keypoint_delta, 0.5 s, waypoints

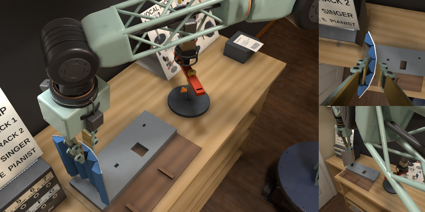R -191 649 424, -12 99 7, 61 2 79, 22. Base. Camera 1711, 0 75 66, 100 0 0

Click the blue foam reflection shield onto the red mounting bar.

R500474500513500517487499483 B500500500
